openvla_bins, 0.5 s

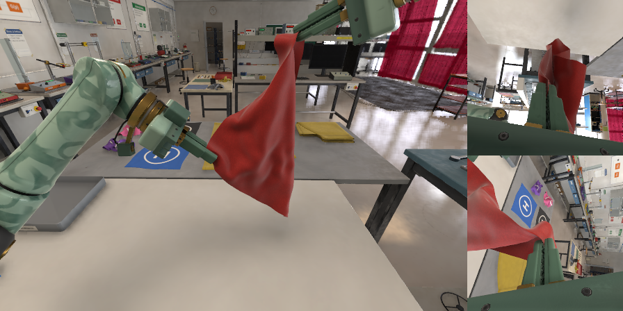R 117 -211 343, -67 6 74, -34 -91 -23, 2. L -47 -1 401, 76 54 36, 4 -60 80, 2. Base. Head 0 30. Camera 551, 0 -87 -50

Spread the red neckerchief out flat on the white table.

126 144 147 119 169 143 3 97 115 136 150 87 152 3 128 128 128 128 128
